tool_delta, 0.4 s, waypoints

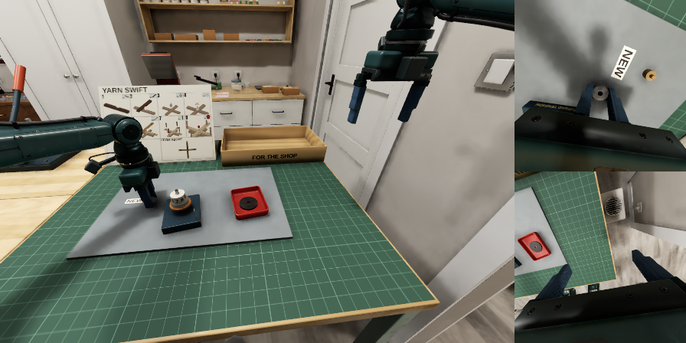R 268 123 412, 0 100 1, 100 0 10, 110. L -304 358 406, 0 100 0, -23 0 97, 26. Base. Camera 382, 0 54 84, 100 0 0

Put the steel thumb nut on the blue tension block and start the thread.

R500499500500499500500 L500500493500499500491 B500500500
